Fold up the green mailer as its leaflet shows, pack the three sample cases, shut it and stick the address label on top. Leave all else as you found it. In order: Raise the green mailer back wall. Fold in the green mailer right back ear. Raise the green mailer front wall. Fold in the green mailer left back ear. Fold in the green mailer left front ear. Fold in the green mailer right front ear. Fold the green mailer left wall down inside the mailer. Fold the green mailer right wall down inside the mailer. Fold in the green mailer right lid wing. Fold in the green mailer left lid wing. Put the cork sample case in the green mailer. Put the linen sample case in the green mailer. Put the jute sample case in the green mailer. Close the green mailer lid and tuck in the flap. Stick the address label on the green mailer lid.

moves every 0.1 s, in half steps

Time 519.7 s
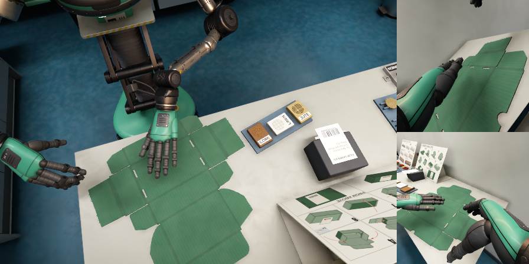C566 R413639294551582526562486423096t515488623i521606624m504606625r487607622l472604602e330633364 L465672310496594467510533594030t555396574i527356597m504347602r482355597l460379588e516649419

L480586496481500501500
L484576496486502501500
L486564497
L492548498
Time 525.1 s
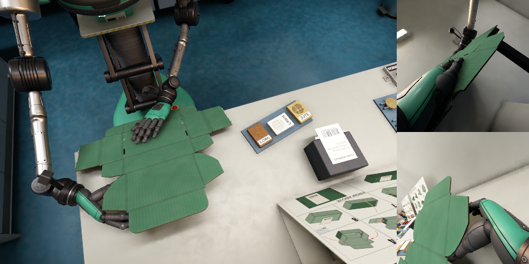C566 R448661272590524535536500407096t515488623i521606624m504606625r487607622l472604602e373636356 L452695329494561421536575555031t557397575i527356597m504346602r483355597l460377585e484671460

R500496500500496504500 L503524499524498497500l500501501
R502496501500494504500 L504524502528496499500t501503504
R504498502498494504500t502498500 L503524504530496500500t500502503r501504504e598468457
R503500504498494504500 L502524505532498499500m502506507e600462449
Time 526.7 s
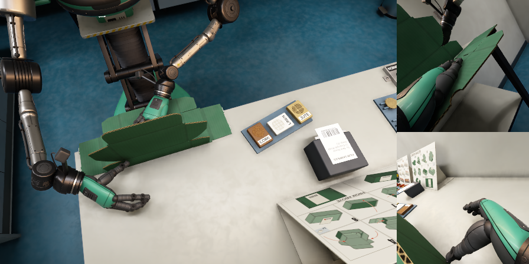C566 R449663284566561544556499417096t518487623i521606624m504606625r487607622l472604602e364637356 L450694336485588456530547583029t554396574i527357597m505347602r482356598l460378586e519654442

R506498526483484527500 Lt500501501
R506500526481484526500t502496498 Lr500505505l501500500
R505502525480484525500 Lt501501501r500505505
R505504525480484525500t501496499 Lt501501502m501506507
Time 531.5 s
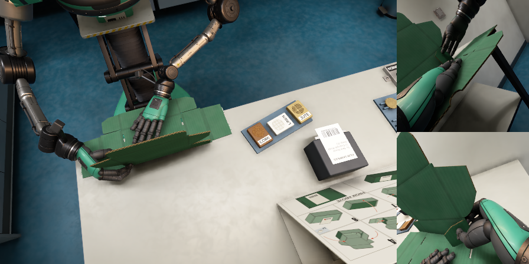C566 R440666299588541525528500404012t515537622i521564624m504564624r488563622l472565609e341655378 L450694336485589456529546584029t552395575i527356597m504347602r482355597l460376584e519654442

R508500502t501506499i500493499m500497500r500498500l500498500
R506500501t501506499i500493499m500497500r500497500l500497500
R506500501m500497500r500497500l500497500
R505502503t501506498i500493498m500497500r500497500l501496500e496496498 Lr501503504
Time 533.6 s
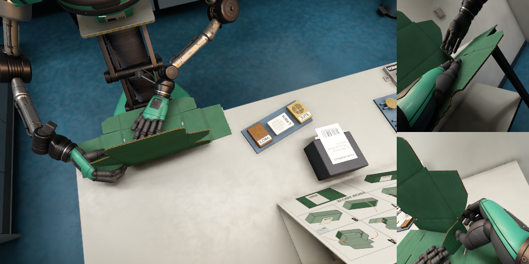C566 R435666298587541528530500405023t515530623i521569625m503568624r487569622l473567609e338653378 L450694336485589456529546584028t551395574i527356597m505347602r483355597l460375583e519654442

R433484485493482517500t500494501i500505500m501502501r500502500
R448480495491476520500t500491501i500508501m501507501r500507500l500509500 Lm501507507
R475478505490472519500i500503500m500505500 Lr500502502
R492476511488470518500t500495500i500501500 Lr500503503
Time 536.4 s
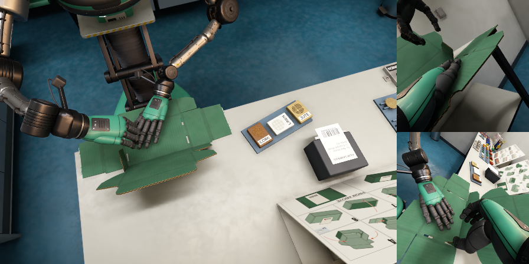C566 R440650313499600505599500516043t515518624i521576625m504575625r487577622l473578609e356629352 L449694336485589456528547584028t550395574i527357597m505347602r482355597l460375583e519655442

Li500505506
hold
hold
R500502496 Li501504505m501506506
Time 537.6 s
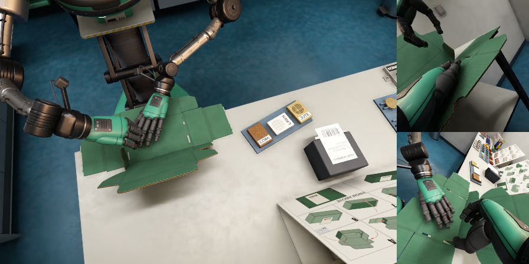C566 R441651313499600504599500516043t515518624i521576625m504575625r487576622l473578609e357629352 L450691338485590459528543586025t549395575i527360600m505350606r483357600l460375583e521653442

R522502514495496502500 L546430536489502503500t504500500i500500499m500502502r500500499
R519508515496496500500 L556434548475502505500t506501499i500496496m499495495r500498498
R517520516496496500500 L554440552469504506500t503501499i500496496m499494494r500497497
R510544510496498500500 L540448549468506508500i500497497m499495495
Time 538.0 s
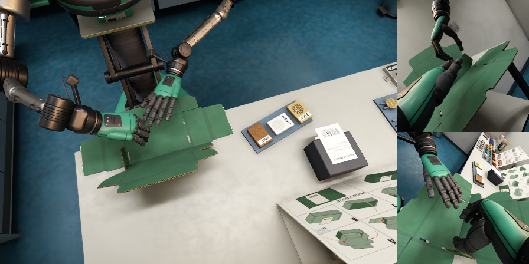C566 R446653316498600501598502519043t515518624i521576625m504575625r487576622l473578609e359630353 L461677346481583447527556578028t554396575i527358598m505349604r482356598l460375583e530643456

R505574503 L520460547469510511500t501500500
R500572500 L507476538477510508500
R500538500 L502490522489506503500t501500500
hold
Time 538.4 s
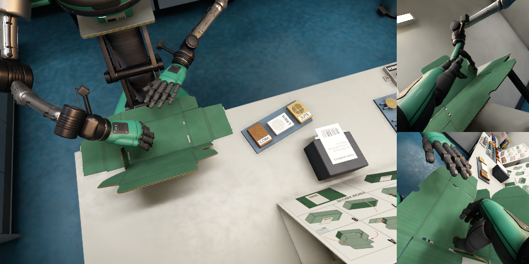C566 R446665316498600500598502519043t515518624i521576625m504575625r487577622l473578609e358635355 L463671353473572436528569566030t556396575i527357597m504347602r482355597l460375583e527642471

Lt501500500
Lt501500500
Lt501500500
hold
R498496504 L501500503t501500500
Lt499500500
hold
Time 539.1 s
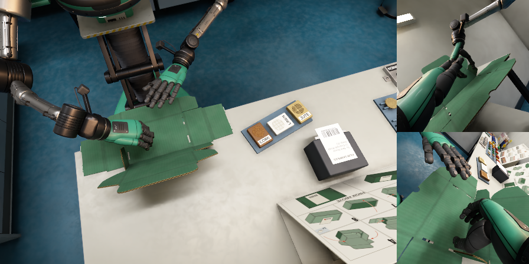C566 R446665316498600499598502519043t515518624i521576625m504575625r487577622l473578609e358635355 L464671353473572436528569566030t557397574i527357597m504347602r482355597l460375583e527642471

Lt499499500
hold
hold
Lt506505503i499504505m500502502
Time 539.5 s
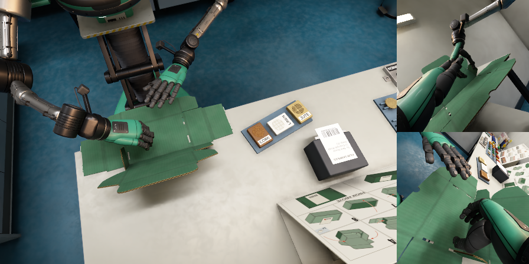C566 R446665316498600499598502519043t515518624i521576625m504575625r487577622l473578609e358635355 L464671353473572436528569566029t556396574i527357597m504347602r482355597l460375583e527642471

Lt522530518i497512512m500512510r501505505l501501501
Lt516559536i495526521m500528518r502515514l503506507
Lt485583544i496527519m500531516r504523518l506509510
Lt446585531i497524514m500529511r504528517l509514514
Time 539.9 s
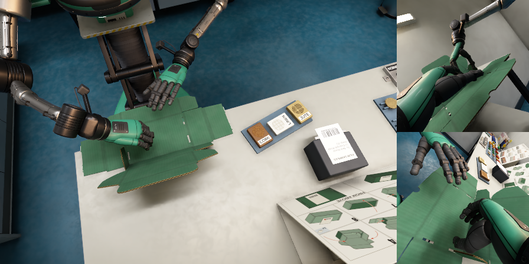C566 R446665316498600499598502519043t515518624i521576625m504575625r487577622l473578609e358635355 L464671353473572436528569566051t576437601i523375614m504368617r484365607l462379588e527642471

Lt448558514m500519506r502516509l509516513
Lt466529500m500512502r501514505l506510508
Lt489513497m500505501l502505504
Lt493505498l501501501
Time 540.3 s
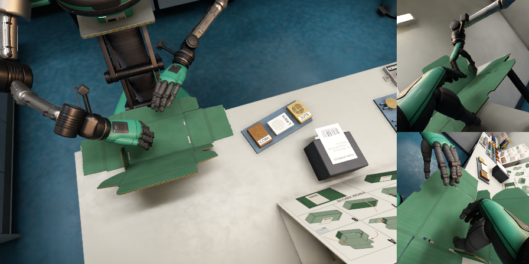C566 R446665316498600499598502519043t515518624i521576625m504575625r487577622l473578609e358635355 L464671353473572436528569566096t520510624i521394624m504393625r487392621l471395602e527642471

hold
hold
hold
hold
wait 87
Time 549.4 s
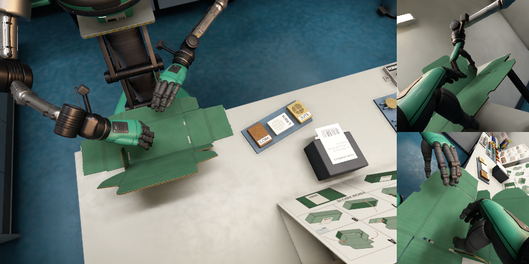C566 R446665316498600499598502519043t515518624i521576625m504575625r487577622l473578609e358635355 L464671353473572436528569566096t516512623i521394624m504393625r487393621l472396602e527642471

R506534506500502500500 L500500504498500499500t499489502i500510502m500506500r500506500l500503502
R509566509500504500500 L500502509497500501500t499484502i500515502m500511500r500511500l500508504
R507564508500504500500 L500504509497502501500i500515501m500512500r500512500l500509504
R503536504 L500504509497502501500t500496500i500503500m500512500r500511500l501508504
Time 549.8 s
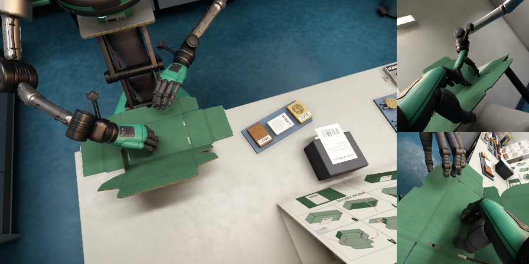C566 R448675318499600499599501517042t515518624i521574625m504575625r487577622l473578609e358639357 L464671355472571435528571565076t515498625i521410626m504405625r487405621l472404606e525643474

R499520502 L500502509496500503500t500502500i500503500m500505500r500506500l501506502
R497524501i500502501m500501501 L500504509496500503500t500501500i500499500m499500500r500504500
Ri500503501m500502501 L501504507t500490500i500504500m499500500
L502504505497502501500t500499500i500500499m500502500
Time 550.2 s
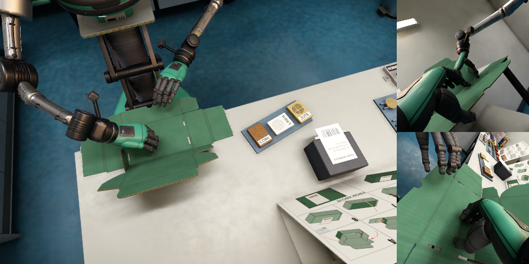C566 R448675318500600499599500517041t515518624i521573624m504574625r487577622l473578609e358639358 L463672357471569433528572563070t515494625i521411626m504408625r487410621l473409608e522645478

Ri501505501 L502504505496502503500t500499500m500501500
R496524500i501505502m501503501 L501506507t501485499i500508500m500507499
Ri501506502m501504501 L501504507497500501500t500500499i500501501m500501500
L499502506497502501500t500495500i500506500m500503500r500504500l500504501
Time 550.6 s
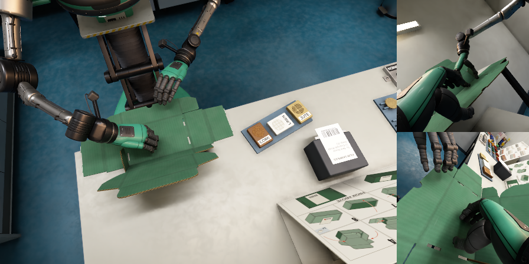C566 R448675318501600499599499517041t515518624i521573625m505575625r487577622l473578609e358639358 L463672359470567432527574561062t515490624i521414626m504412625r487411621l473409608e519646481

R496524500502500505500i500507501 L499506502497502501500t500503500i500501500m500503501r500505500
L496508498497500501500m500504500
Ri500508501m499502501 L496512495496498503500t500501500
Ri500508502 L493516492
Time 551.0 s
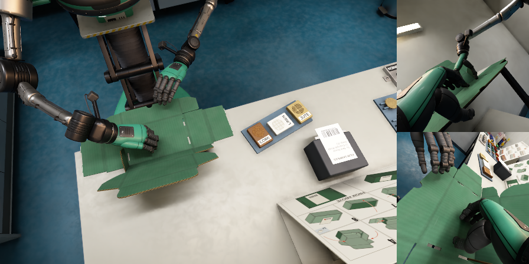C566 R448675318501600500599499517042t515518624i521573625m504576625r487577622l473578609e358639358 L462674359469565430526576559059t515490625i521416626m504416625r487415621l473413609e515648483

L494516486499498502500
Ri501509502 L496512478
L502506467500496500500
Ri501510501 L505502462500496500500
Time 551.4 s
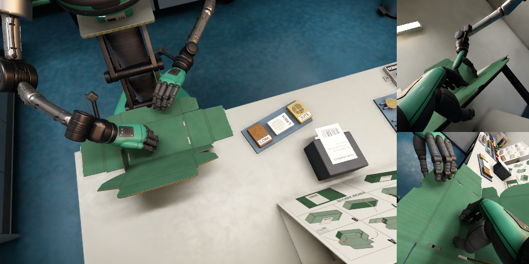C566 R448675318501600500599499517042t515518624i521574626m504577626r487577622l473578609e358639358 L462676354471564429525577559059t515490625i521416626m504416625r487415621l473413609e513652480

L505500473
Ri500511501
Rm500501501
hold
Ri501512501m500500501
hold
L503502495
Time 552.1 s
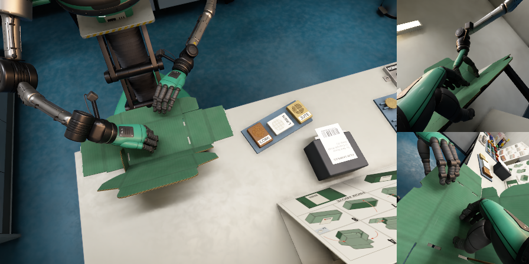C566 R448675318501600500599499517042t515518624i521574626m504577626r487577622l473578609e358639358 L462676352471564429525577559059t515490625i521416626m504416625r487415621l473413609e513653477

Ri500513500
L503502495
Ri500513500m500499500
hold
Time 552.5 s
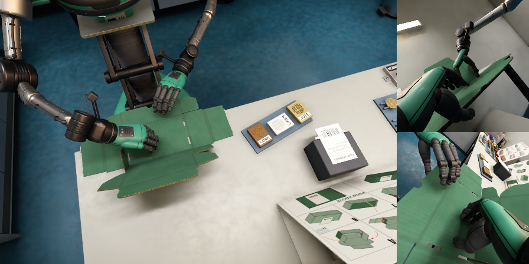C566 R448675318501600500599499517044t515518624i521577625m504576625r487577622l473578609e358639358 L462676352471564429525577559059t515490625i521416626m504416625r487415621l473413609e514654476

hold
Rt500501500i500507500 L501474494503506499500
Rt501505500i500500501 L499446488505510498500
Rt501509499i500496500m500497500 L503436477512506495500
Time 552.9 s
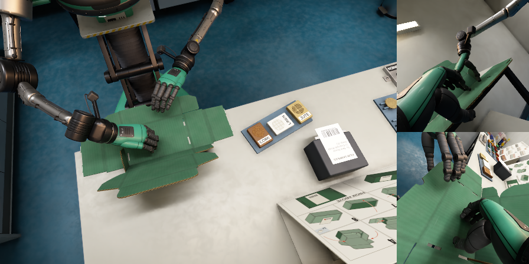C566 R448675318501600500599499517042t515519624i521577625m504576625r487577622l473578609e358639358 L462670350469567432528575560063t516494624i521416626m504416625r487415621l473413609e521649472

Rt501512498i500494500 L505442466517498493500t499497500e595412412
Rt501508499m500497500 L508456459523488492500t499495500e574420408
Rt500501500m500499500 L514470457525480491500t498494500
Rt499490502i500502501m500503501 L513480459528476490500t498493500
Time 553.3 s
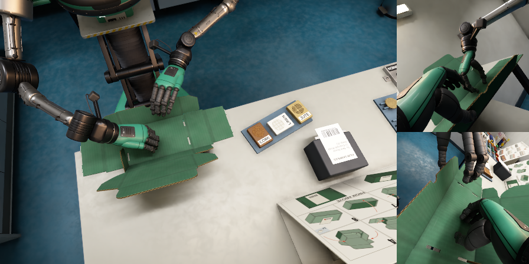C566 R449675318501600500599499516031t516528623i520574624m504573625r487577622l473578609e358639358 L464662343479579442525562575064t517495624i521416626m504416625r487415621l473413609e535634455

L510486460525474491500t496491500
Rt500490501m500504501 L509490462524474493500t496490500
Rt500490501i501502501 L512494461523472494500t496489500
Rt500491501 L514496462521470495500t496489499
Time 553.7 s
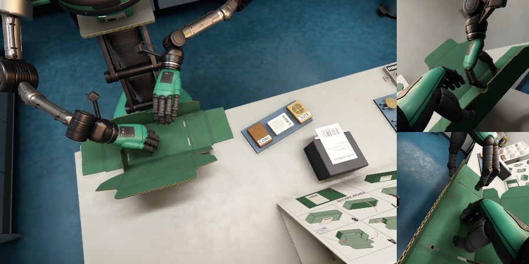C566 R448675318501600500599499516041t515519624i520575625m504575625r487577622l473578609e358639358 L467662336493589455511546588063t517494625i521416626m504416625r487415621l473413609e534637441

Rt500493501m500503501 L514500462520468497500t496488499
Ri502502501 L514504462519468499500t496489499
Rm500503501 L516508461519470499500t496490499
L516512461521470500500e468512442
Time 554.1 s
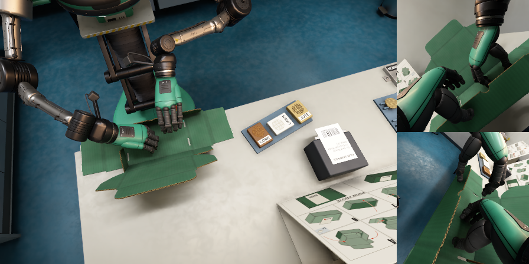C566 R448675317500600499599500516044t515517625i521576625m504576625r487577622l473578609e358639358 L469663331502594466493534594059t515490624i521416626m504416625r487415621l473413609e527642429

Rt499496500m500503501 L514514465521472502500
L511510476514482503500t498492500
hold
Rt499498500 L505502491t500494500
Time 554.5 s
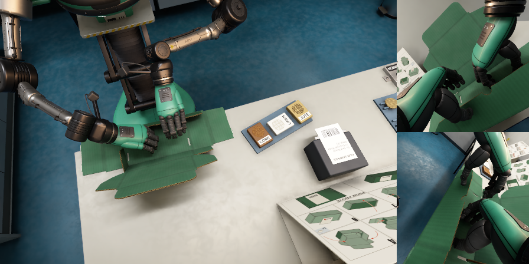C566 R448675317501600499599499516046t515515625i521576625m504576625r487577622l473578609e358639358 L471665328505597477480523595057t513488624i521416626m504416625r487415621l473413609e523643422

Ri502501502
Rt499500500 Lt501495500
L502502496500502500500t501498500i500498500m500498500r500498500l500499500
Rt500503500m500501500 L503500515505512507500t501501501i500496500m500496500r500496500l500500501
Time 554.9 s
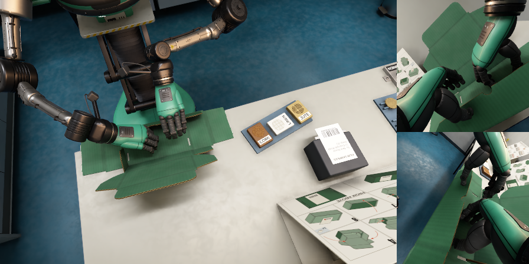C566 R448675317501600500599499516047t514515625i521575626m504578626r487577622l473578609e358639358 L471665328504597478482523596058t514488624i521415626m504415625r487414621l473412609e523642422

Rt501503500i502502500m500499500 L505498537510522515500t501502501
Rm500498500 L508502548514528517500t501503501l500499500
Ri501502500m500498500 L515506549513528518500t501503500m500499500r500499500l500497499
Rm500498499 L527500546514528521500t500504500i500498500m500498500r500498500l500496499
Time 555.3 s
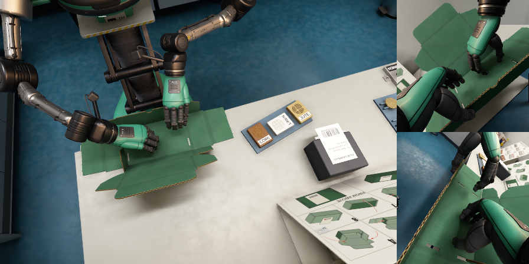C566 R448675317501600500599499516045t515516625i521575626m504578626r487577622l473578609e358639358 L473665339489599488498512599066t515493625i521412626m504412625r487411621l473411609e530638431

Rm500497499 L544488542517526523500t500504499m500498500r500498500l500496499
Rt501502499 L557474529519522524500
Ri501502500m500499500 L568468514518518526500
Rm500501500 L574474490511506531500
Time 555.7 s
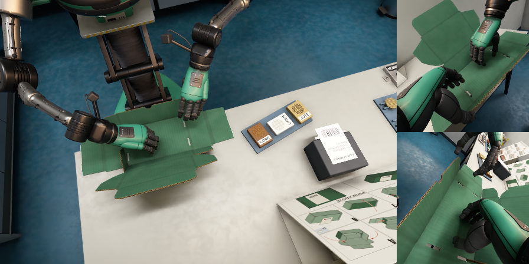C566 R448675317501600500599499516042t515518624i521576625m504575625r487577622l473578609e358639358 L485660345472596503512500599071t515496624i521410626m504411625r487410621l473409609e538627442

L577486471504494534500
Rt500500501i501502501 L577498458502488535500
Rt500499501 L578502449502488535500
Rm500500501 L575504445502488535500
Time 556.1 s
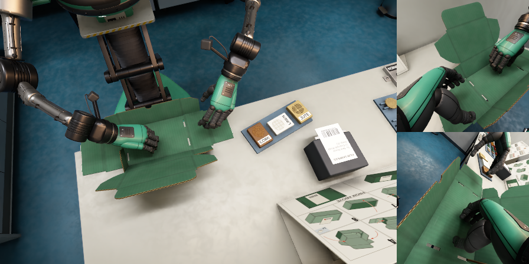C566 R448675317501600500599499516042t515519624i521576625m504576625r487577622l473578609e358639358 L498658337451587502505500600071t515496624i521410626m504410625r487410621l473409609e538628442

L569504448501488532500
Rt499499500 L542504468500492521500
Rt499499500 L516502488
Rt499499500
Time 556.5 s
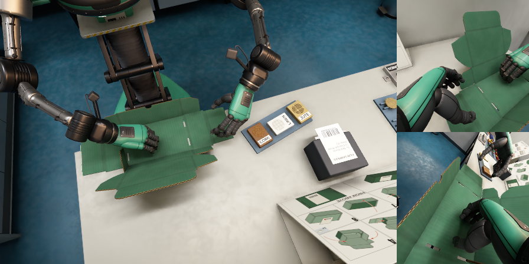C566 R448675317501600500599499516042t515518624i521575625m504575625r487577622l473578609e358639358 L507659330438578500499500600071t515496624i521410626m504410625r487410621l473409609e536631438

hold
hold
hold
Ri501503501m500501500 L515512456499492511500
Rt499498500 L526524414498486521500e470524429
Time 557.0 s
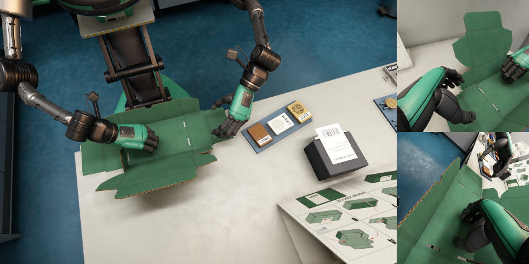C566 R448675317501600499599499516042t515518624i521576625m504576625r487577622l473578609e358639358 L508659327436577498497501600071t515496624i521410626m504410625r487410621l473409609e535632435

L529532395497484526500
L529532395496482525500
L526530401497482523500
L522528405497484523500
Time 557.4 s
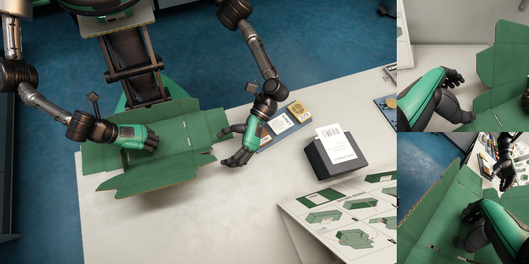C566 R448675317501600500599499516043t515518624i521575625m504576625r487577622l473578609e358639358 L514665305424564488485501599071t515496624i521410626m504410625r487410621l473409609e524635415

L501524421498490517500
Ri502503502 L476520439499496511500t500499500i500501500r500501500l499500500
L457512466499500506500
L449506489498504504500
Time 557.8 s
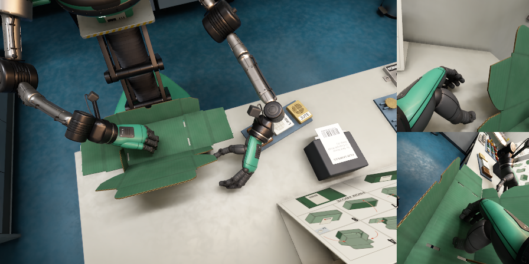C566 R448675317501600500599499516044t515517624i521575626m504576625r487577622l473578609e358639358 L509668293418556485482500598070t515496624i521411626m504410625r487410621l473411609e514631400

Rt500501500i501503501 L459504517500504504500
L472500539498504508500l500498499
Ri501503500 L481502553499502511500
L481502556498502512500t500499500m500502500r500502500l500499500e527532569
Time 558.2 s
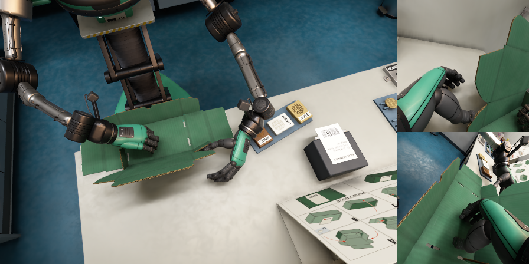C566 R448675317501600500599499516043t515517624i521575626m504576625r487577622l473578609e358639358 L502668300415552486484500599069t515494624i521411626m504410625r487411621l473412610e517640411

L474502549498500512500t500497500m500501500e522528564
L467502541498496512500t500492500i500503500m500502500r500505500l499501500
L463502530499494511500t501488500i500507500m500504500r500505500l500504500
Rt501501500 L465500520500494509500t502484499i500510500m500506500r500505500l500504500
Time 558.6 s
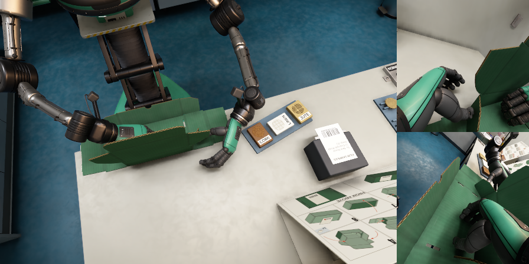C566 R448675317501600500599499516044t515517624i521576625m504576625r487577622l473578609e358639358 L496668309412544483482500598057t514485624i521414626m504413625r487415621l473414610e521646424

L470500509499494506500t502485498i500510499m500507499r500505500l500504500
L478502502t501487498i500509499m500508499r500507500l500506500
L485502499500498500500t501490498i500509499m500509499
Ri500503501 L487504500502498501500t500512502i500500501m500504501
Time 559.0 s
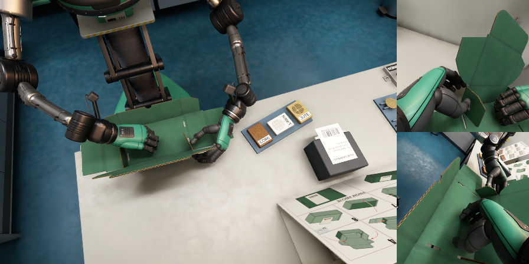C566 R448675317501600500599499516043t515518624i521576625m504576625r487577622l473578609e358639358 L491668311411542481479500598028t516467622i521427625m504423624r487423621l473420610e521648427

L487504500501498503500t499518503l500501500
L486502497499498502500t499510503i500500501m500500501r500501500
L486500497t500493501i500508500m500506500r500507500l500506500
L488502498500498500500t500487500i500513500m500512500r500512500l500511500
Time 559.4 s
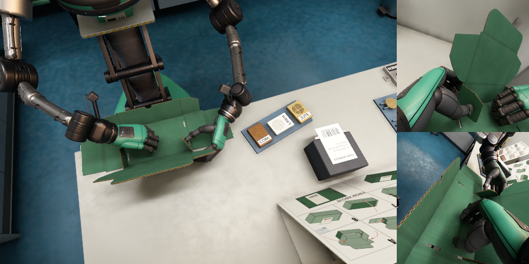C566 R448675317501600500599499516043t515518624i521576625m504576625r487577622l473578609e358639358 L488668311411541479478500597038t514479625i521427626m504426625r488426621l473423610e521648428

L490502497t501492499i500501499m500512500r500512500l500511500
L492502498t501498499m500505500r500505500l500504500
Ri501504500 L494500499t501497499i500506499r500505500l500506500
L494500499t501491498i500512499m500501499r500505500l500506500
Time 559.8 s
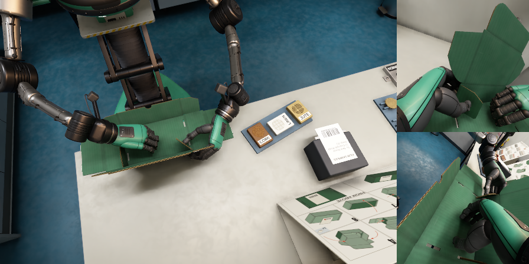C566 R448675317501600500599499516043t515518624i521576625m504576625r487577622l473578609e358639358 L487668311411541479477500597025t515472624i521430625m504435626r487437622l472433610e521649429

Rm500499500 L494502499t502485496i500514498m500504498r500504500
L491502500t502483495i500512497
Ri502503501 Lt501487496i499510497r500501500l500501500
L494502499t500492498m500501500l500502500
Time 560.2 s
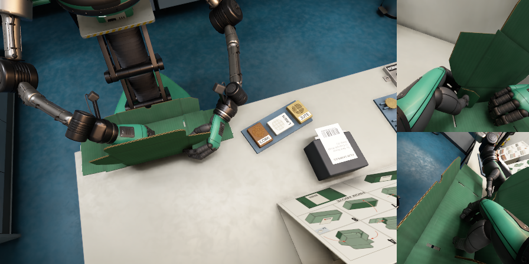C566 R448675317500600500599500516043t515518624i521576625m504576625r487577622l473578609e358639358 L485668311411541479477500597004t516459621i521441624m504439624r487441622l472438610e521649429

L494502499t499500501i500505499r500502500
Ri501503502 L494502499t499503501i500504499l500502500
L492502498t500501500i500505499
L494502499t500497499
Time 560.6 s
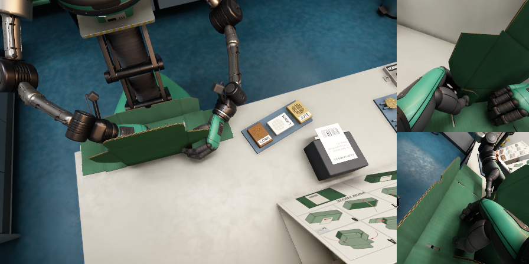C566 R448675317501600500599499516042t515518624i521575626m504575625r487577622l473578609e358639358 L484668311411541479477500597006t515461622i521442624m504439624r488442622l472441610e521649429

Lt501494498m500501500
Lt501493498i500505498
Lt501495498
Lt500496499m500501500r500502500l500501500
Lt500500501i500503499
L503500499t500500501i500501500m500499500r500501500
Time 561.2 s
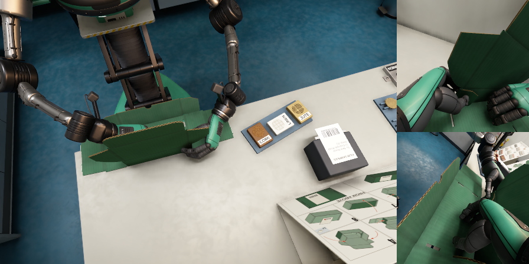C566 R448675317501600500599499516042t515518624i521575626m504575625r487577622l473578609e358639358 L484668311411541479477500597005t515461623i521442624m504441624r487444622l472442610e521649429

L505500503500498500500t500500499i500499500m500499500r500499500l500499500
Ri501504500 L507500504t500500499i500499500m500498500r500497500l500498500
L509500505t500498499i500502500m500501500r500500499l500499500
Rt500499500 L513500505t500499499i500502499m500499500r500500499
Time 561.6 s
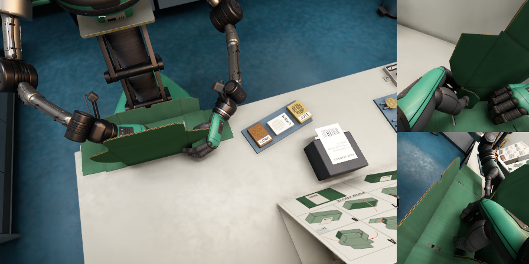C566 R448675317501600500599499516042t515519624i521576625m504575625r487577622l473578609e358639358 L485668312412541478476500597008t515462622i521439625m504439624r487441622l472440610e521649430

L519500503t500501500i500500499m500498500r500498500l500497500
Rt499499500 L528500503502502501500t500510501i500493499m500491500r500491500l500489500
Rm500501500 L536500506502506501500t500508502i500497500m500497501r500493500l500493500
L549496515502512492500t500511501i500493500m500494501r500491500l501491500
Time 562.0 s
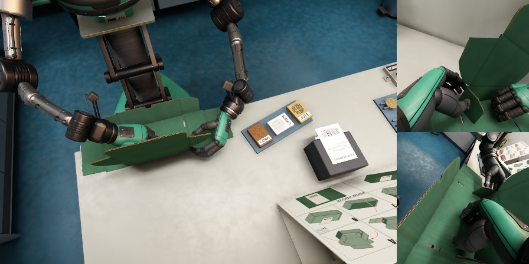C566 R448675317501600500599499516042t515518624i521576625m504575625r487577622l473578609e358639358 L491668314411541481479500598022t514470624i521433625m504434625r487434622l472432610e522648431

Rt499499500 L561488526502516483500t500512501i499488500m500491501r500489500l501489500
Rm500501501 L556486544504518480500t500516501i499483500m500485501r500485500l501487499
Ri501503502 L537494558503518481500t500515500i500487500m500486500r500487500l500487499
L524496565504518484500e533474540
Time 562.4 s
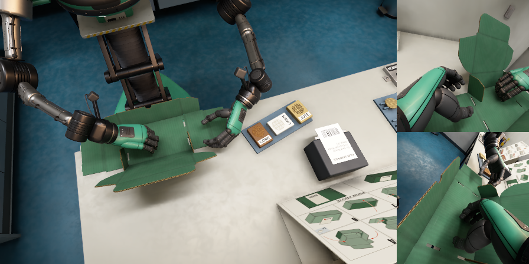C566 R448675317501600500599499516043t515518624i521576625m504575625r487577622l473578609e358639358 L501666325416554493491500600055t514487624i521417625m504418625r487418622l473416609e527643434

L519498567504520484500e529472543
Ri500503501 L518498569504520484500
L515498569504518484500i500501500
L510500574504516484500t501506500i500495500m500495500r500494500l500495500
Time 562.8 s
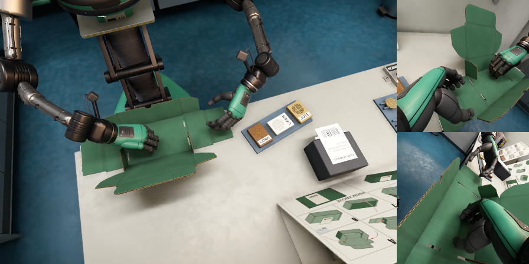C566 R448675318501600500599499516043t514518624i521575626m504576626r487577622l473578609e358639358 L505665340423564505504498600060t514490624i521416625m504416625r487416622l473414609e533637444

Rt501500500 L505502580503516486500i500494500m500494500r500493500l500494499
Ri501504500 L498506588505512491500
Rm499500499 L493508594505508496500
L489508576e518438569
